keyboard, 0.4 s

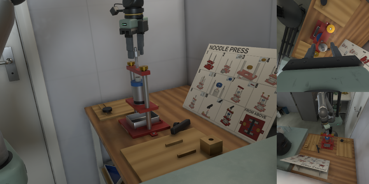R -20 113 846, -5 99 9, 55 -5 84, 52. Base. Camera 395, -3 29 96, 100 10 0

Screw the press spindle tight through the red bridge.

> k4 q17 l3
